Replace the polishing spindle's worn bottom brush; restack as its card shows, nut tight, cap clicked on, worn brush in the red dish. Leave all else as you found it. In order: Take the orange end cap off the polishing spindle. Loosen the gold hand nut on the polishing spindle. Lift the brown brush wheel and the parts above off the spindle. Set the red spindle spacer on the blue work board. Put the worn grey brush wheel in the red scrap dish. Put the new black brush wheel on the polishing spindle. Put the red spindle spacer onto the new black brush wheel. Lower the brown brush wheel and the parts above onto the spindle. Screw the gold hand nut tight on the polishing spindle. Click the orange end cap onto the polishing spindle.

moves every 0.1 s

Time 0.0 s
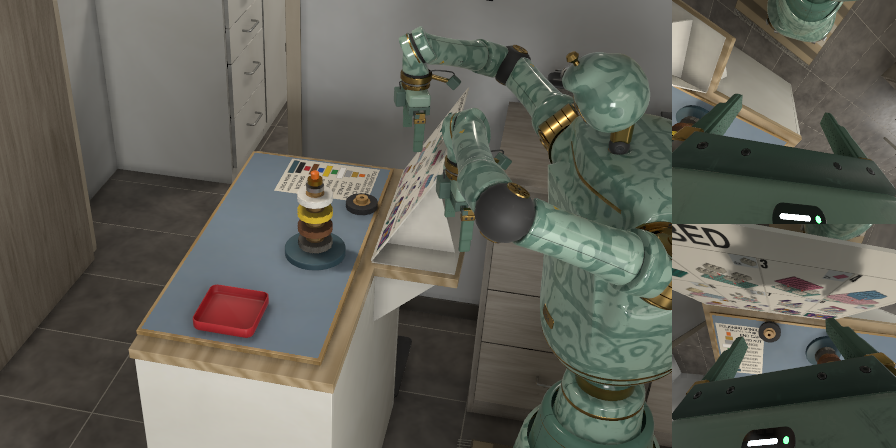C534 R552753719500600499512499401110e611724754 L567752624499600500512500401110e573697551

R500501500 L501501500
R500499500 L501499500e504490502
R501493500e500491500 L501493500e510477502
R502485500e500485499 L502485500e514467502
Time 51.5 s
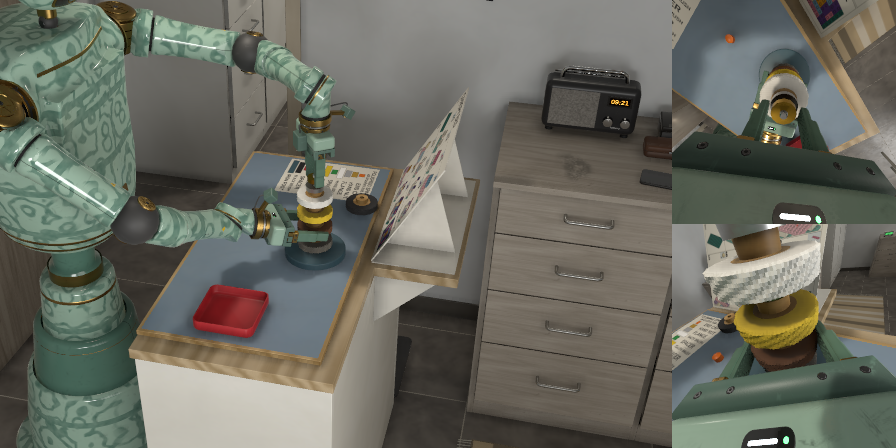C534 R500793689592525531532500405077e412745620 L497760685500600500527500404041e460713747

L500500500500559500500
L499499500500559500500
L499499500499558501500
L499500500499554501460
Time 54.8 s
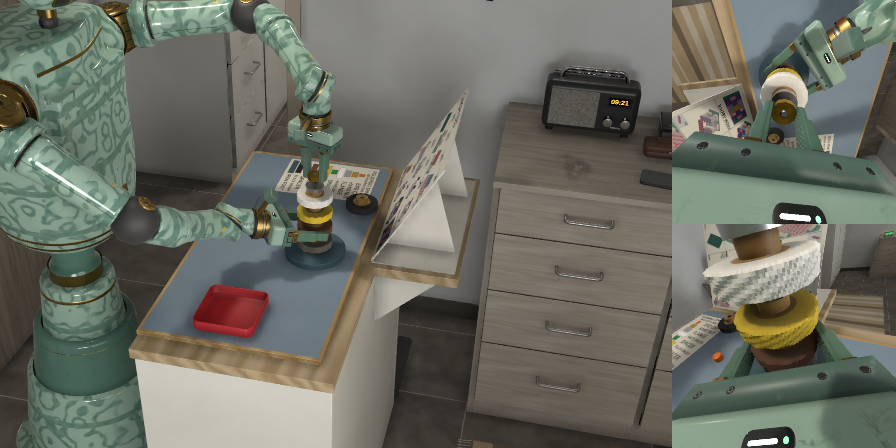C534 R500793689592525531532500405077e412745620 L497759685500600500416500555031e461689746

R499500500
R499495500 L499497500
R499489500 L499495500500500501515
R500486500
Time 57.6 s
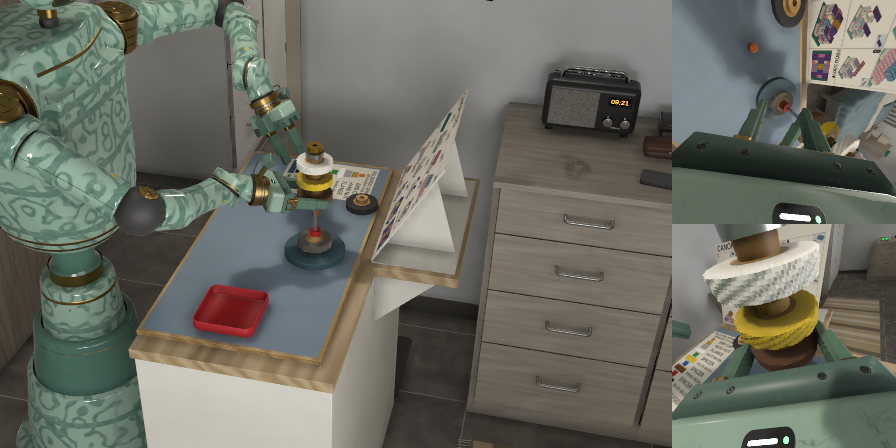C534 R500770689592526531532500405077e417734611 L486766714548582469561444444046e440706799

R499470500 L499521502518540477500
R499474500 L499522501520539477500e495507504
R500479500 L500523499520538476500e498505501
R500485501 L500523498521538475500e498508500
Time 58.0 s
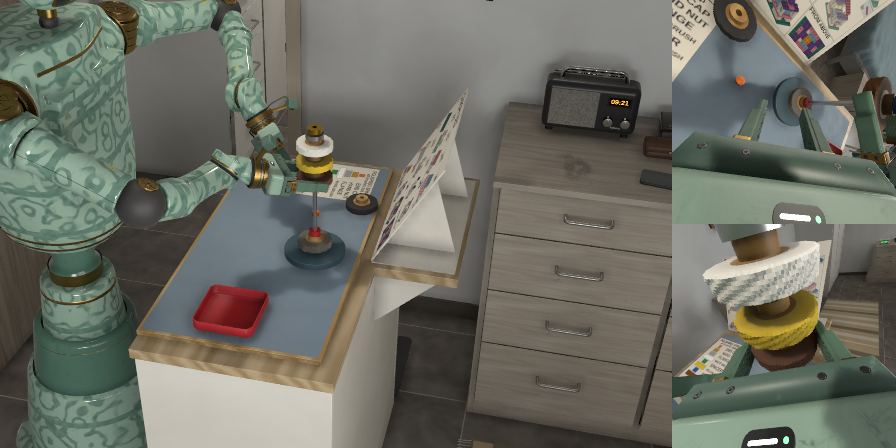C534 R500760689592526531532500405077e419728608 L486776714556574462497456410046e438710801

R499492501 L500524499522536475500
R499496501 L500523500521533475500
L500520499520530477500
R499498500 L499513499514520484500
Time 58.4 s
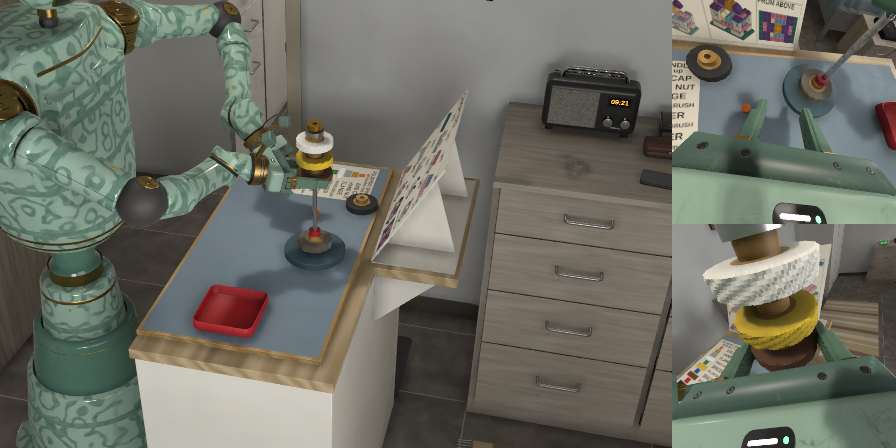C534 R500759689592526531532500405077e419727608 L487785714561566456446494416046e438714800

L500505500506509492500
L500501500502504497500
L500500500501501498500
L499500500
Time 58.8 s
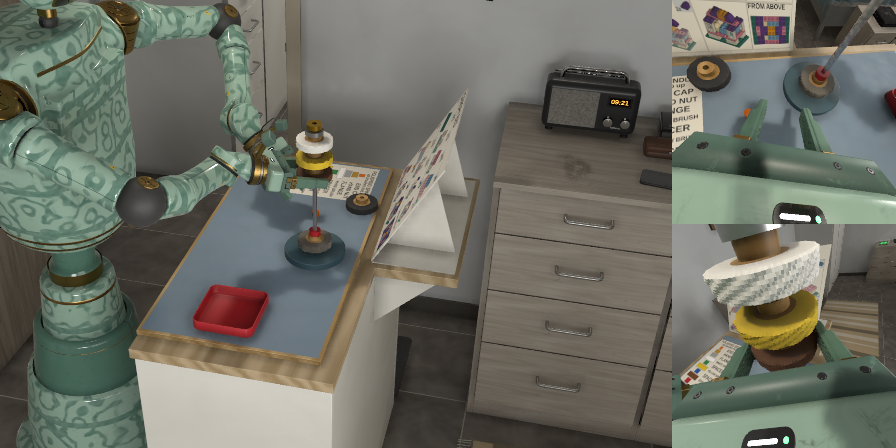C534 R500759689592526531532500405077e419727608 L487786714562564455441500419046e438715800

L499500500500500500500
hold
hold
R500492500 L499499500
R500484499 L499498498500499501500
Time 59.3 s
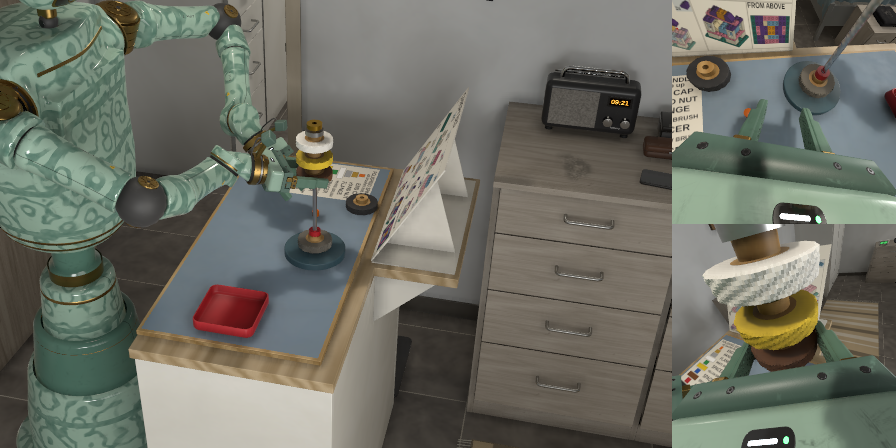C534 R500758689592526531532500405077e419727608 L487786714562564455441500419046e438716800

R499479497 L500498489
R498477494 L502499478
R496473483 L504499467
R493471472501500500500 L505499459
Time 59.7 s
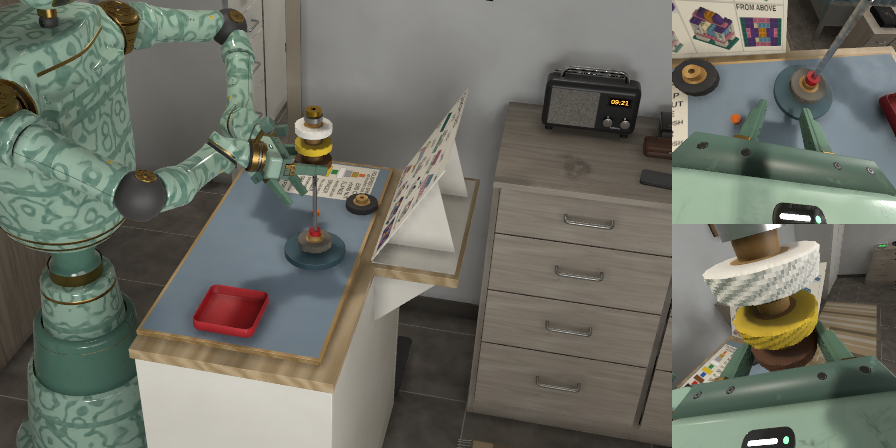C534 R499748686592526531532500405077e419721603 L488786705562565455442500419046e443718793

R491469465e491475465 L507500457
R490467462 L511503460
R490467462 L516507470
R490467463 L519511480e510505475
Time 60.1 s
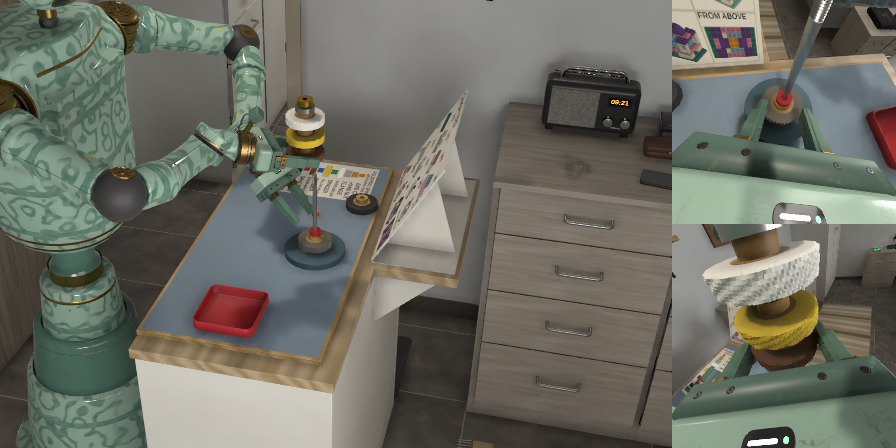C534 R495735670592526531532500405077e414710588 L493788688562565456442500419046e451722778

R490466463 L517511487e507503481
R490466462 L514508491e505502486
R490468464 L508505495
R491471468 L503501498500500499473
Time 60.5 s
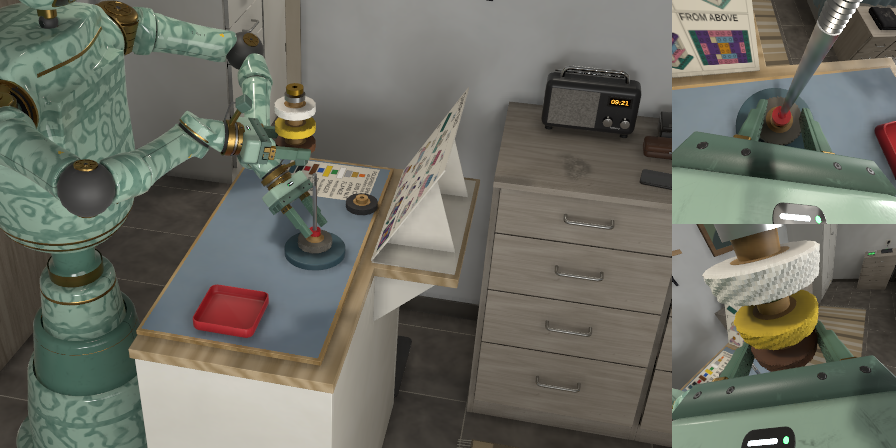C534 R491721654592526531532500405077e404699574 L499792684562565455442500419046e453723771

R493478475
R495485483 L499499501500501500500
R498491491 L499500500500501500500
R499496496
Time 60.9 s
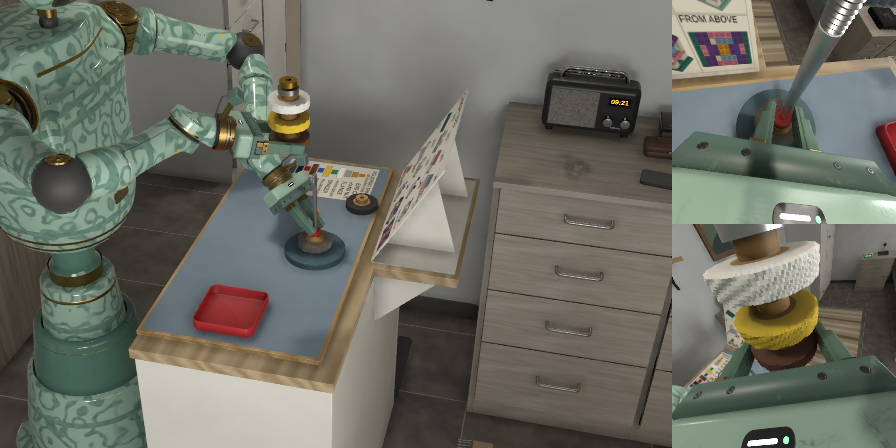C534 R489714646592526531532500405077e397694569 L499792684562564455441500419023e453723771

L499500500500500500495
hold
hold
hold
L499486500
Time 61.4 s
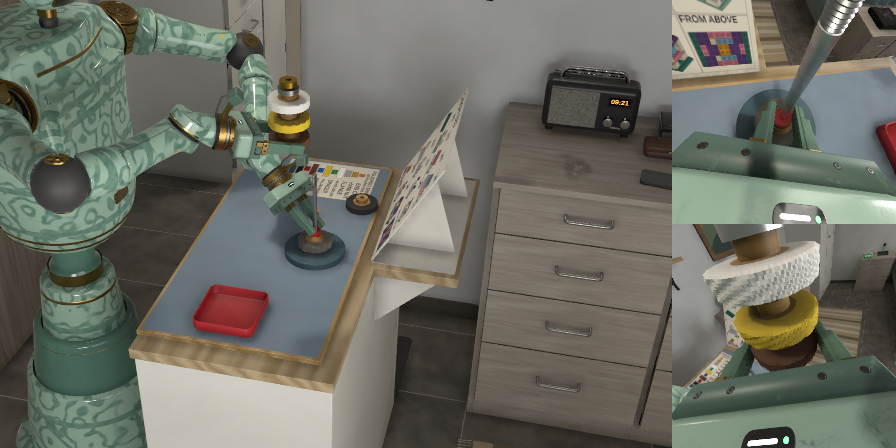C534 R489714646592526531532500405077e397694569 L499791684562564455441500419023e453723771

L499472500
L499463500
L500460499
R499498500 L500458499
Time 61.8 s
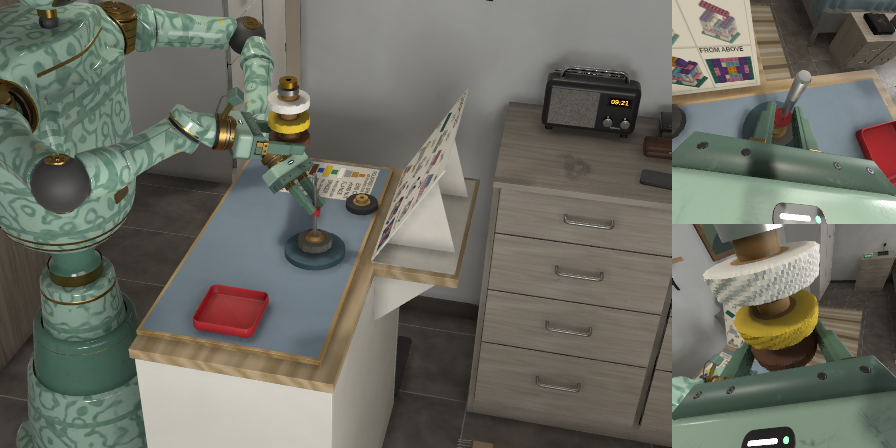C534 R489714646592526531532500405077e397694569 L499775684562564455441500419023e455714774

L500457499
L500457500
L500459500
L500463499
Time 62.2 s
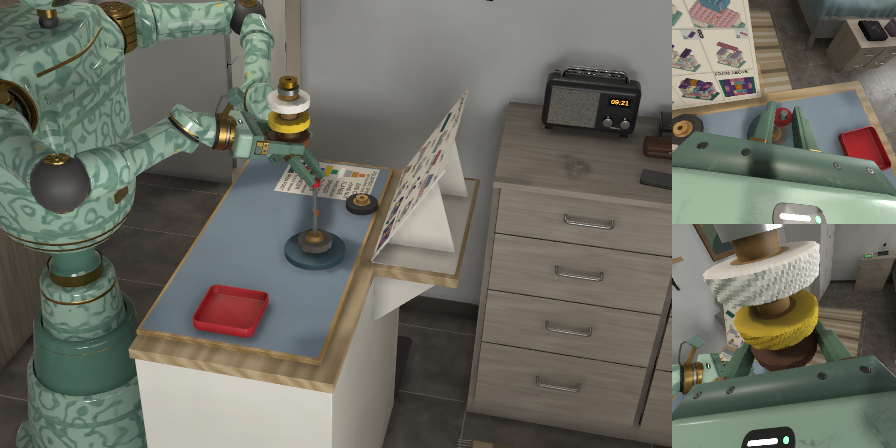C534 R489714646592525531532500405077e397694569 L499758684562564455441500419023e455703777

L500466500
L498469502
L493476505500499500500
L482494513500497500500
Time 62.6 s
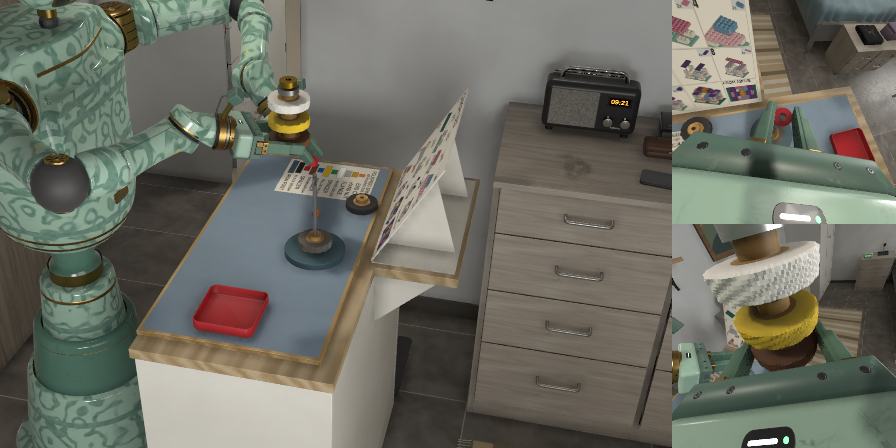C534 R489714646592525531532500405077e397694569 L497746686562564456442500419023e454696780

L472514522500495500500e492507517
L471531523500495500500
L475541519500495500500
L480546515500495500500
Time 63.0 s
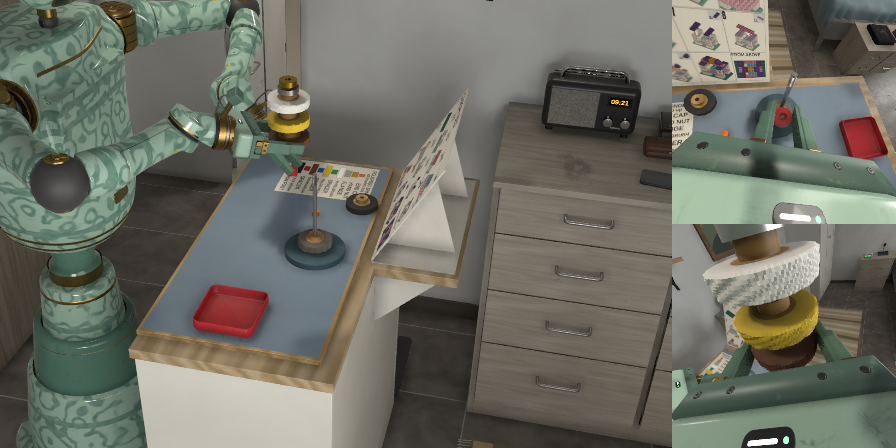C534 R489714646592526531532500405077e397694569 L486761695566564460448500415023e451703785

L482548513500496500500
L484549513500496500500
L485549512500495500500
L485549511500495500500e495530495
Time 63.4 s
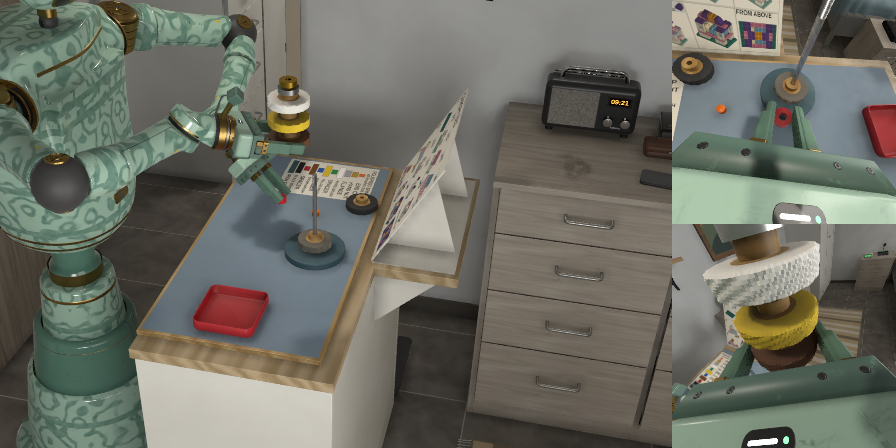C534 R489714646592526531532500405077e397694569 L479783700568564465454500411023e449717785

L486549510500496500500e494528494
L490545508500497500500e494526493
L494538505e496521492
L496528502
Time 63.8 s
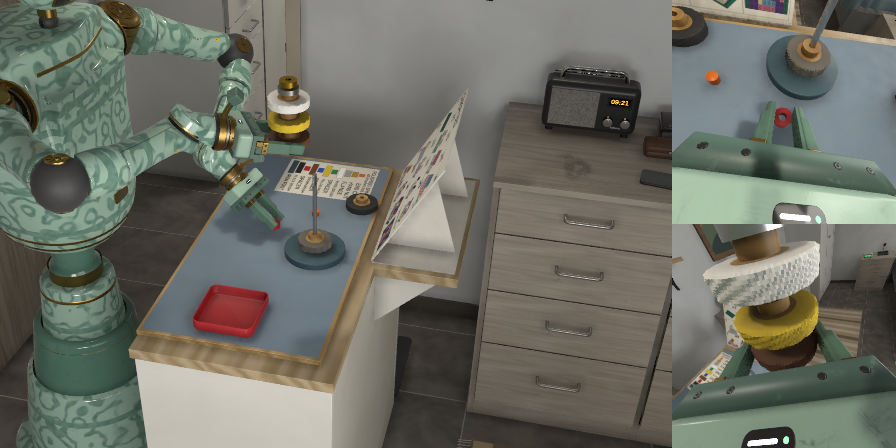C534 R489714646592526531532500405077e397694569 L476801703569564468458500409023e446728782

L498517500
L499508500
L499503501500500500517
hold
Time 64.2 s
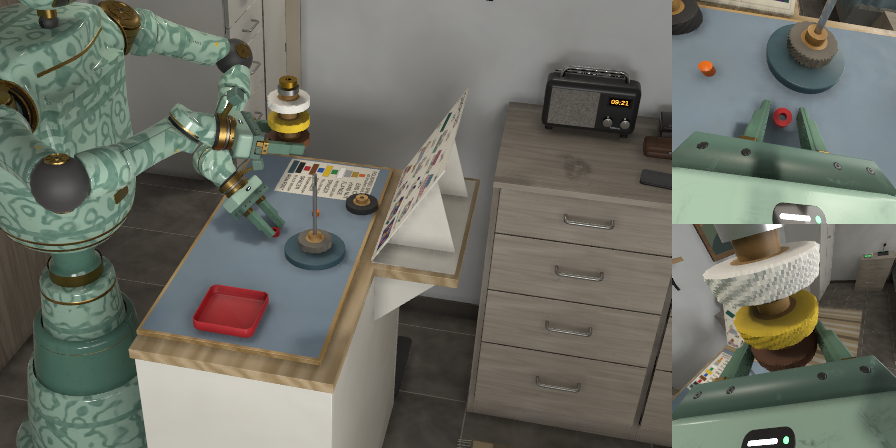C534 R489714646592525531532500405077e397694569 L476805703569564467458500409040e446731781

L500499500501501500500
hold
hold
hold
L501487499
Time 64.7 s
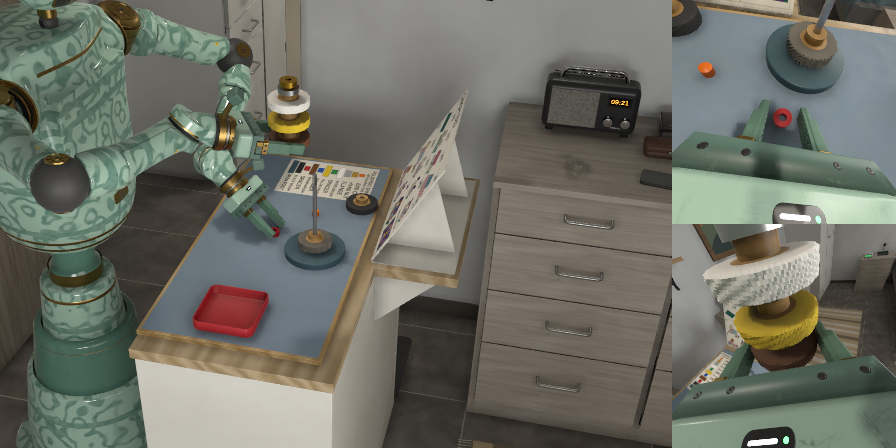C534 R489714646592526531532500405077e397694569 L476805703569565467457501410040e446731781

L506475495500502500540
L516470485499508500540
L526472477499513500540
L527482477500512500540
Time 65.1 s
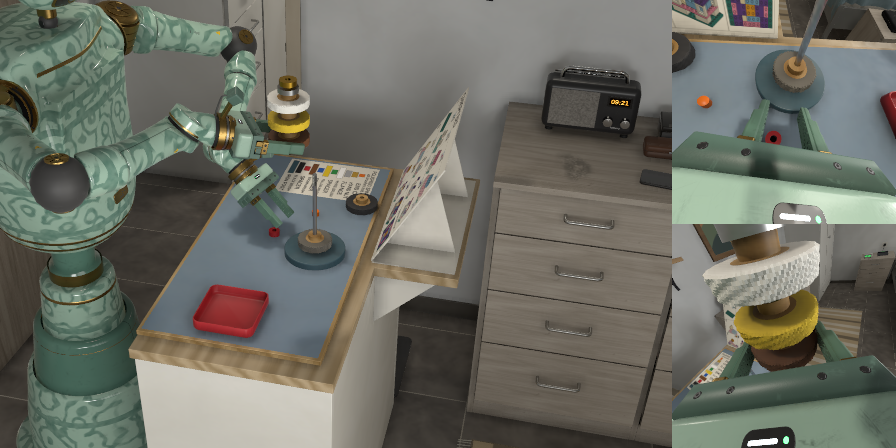C534 R489714646592525531532500405077e397694569 L482793697565564460447500415040e449722781

L522493481500508500540
L512499489499503500536
L505500496
L501500499500500500500
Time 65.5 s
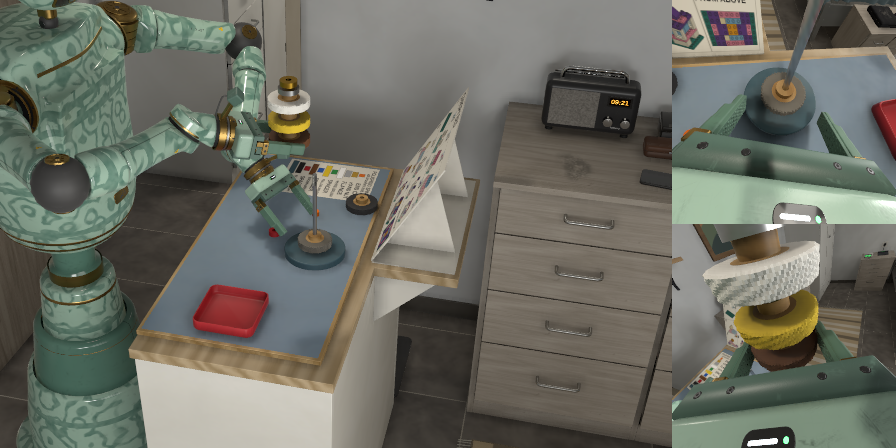C534 R489714646592526531532500405077e397694569 L489792691562564455442499419100e452719778

L500500500
hold
hold
hold
L506504496
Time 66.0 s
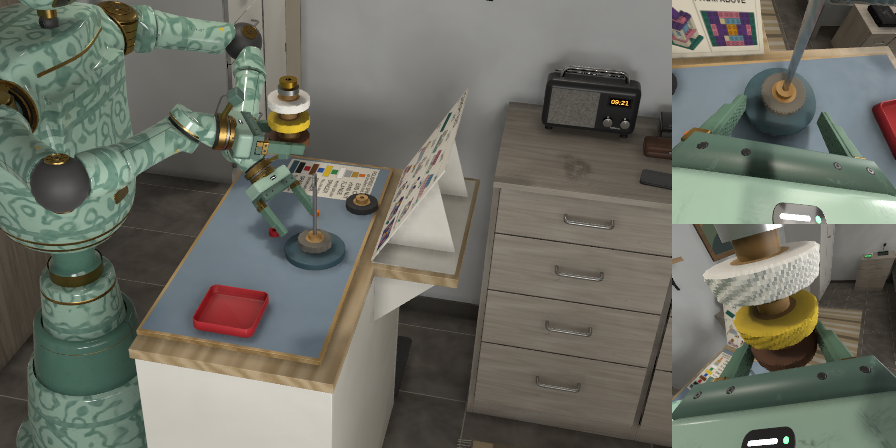C534 R489714646592526531532500405077e397694569 L489792691562564455442500419100e452719777

L513509492
L516511489e506503483
L517511488e506503482
L515509490e504504484
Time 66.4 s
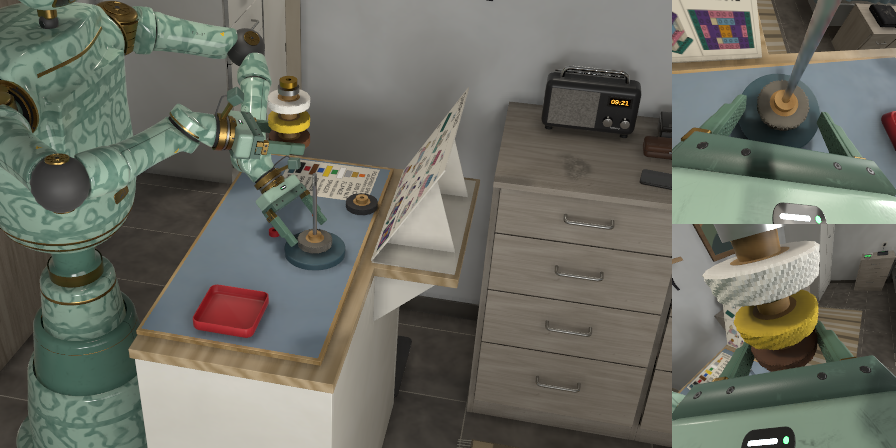C534 R489714646592526531532500405077e397694569 L496797687562564455442500419100e454721771

L511507492
L506503496
L502501498500500500460
L500500500500501499460
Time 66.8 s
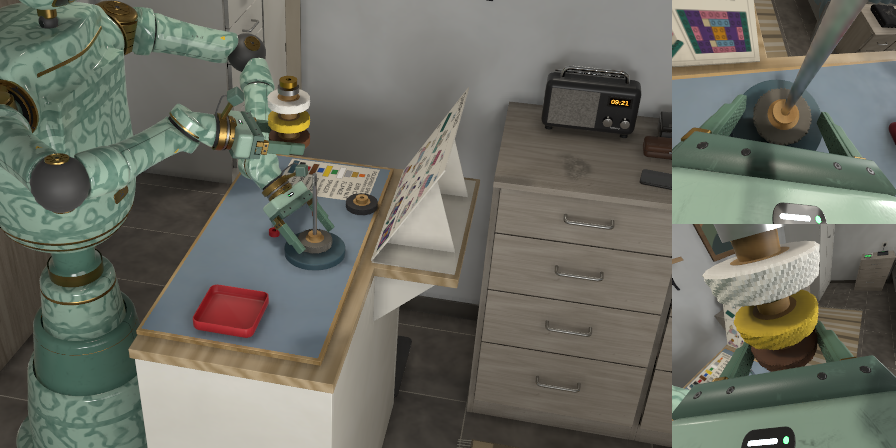C534 R489714646592526531532500405077e397694569 L499799684562564455442500419098e455722767

L499500500501501499460
L499500501501500499490
L499500501500500500490
L499500500500500500490
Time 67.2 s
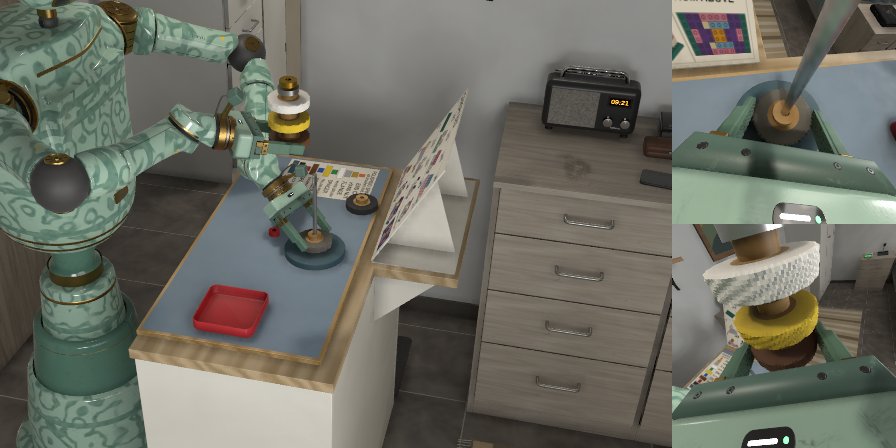C534 R489714646592526531532500405077e397694569 L499799684562564455441501419076e455722767

hold
hold
hold
L500486500
L500471500
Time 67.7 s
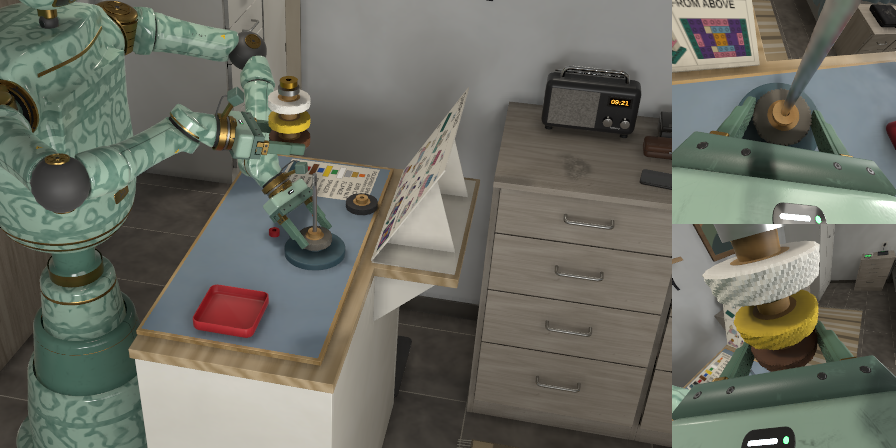C534 R489714646592526531532500405077e397694569 L499795684562564455441501419076e455721768

L500460500
L500457500
L501456500
L501456500
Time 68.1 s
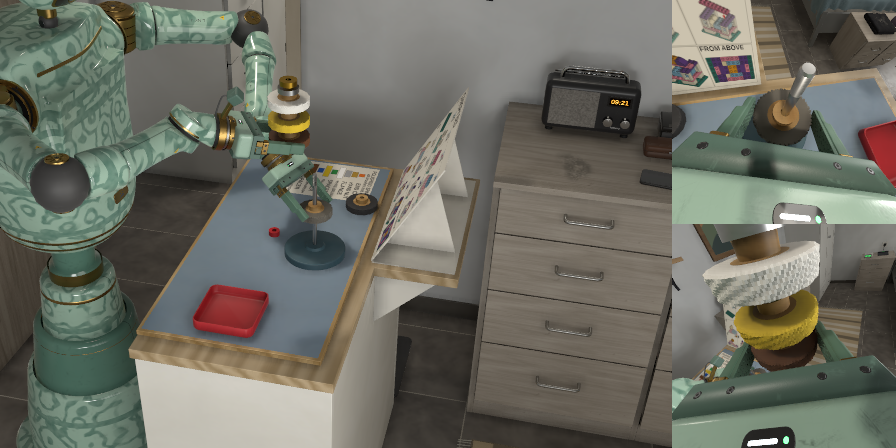C534 R489714646592525531532500405077e397694569 L499777684562564455441501419076e457709772

L501456500e501466505
L501457500e500466503
L501461500e498474504
L501466500e497480505
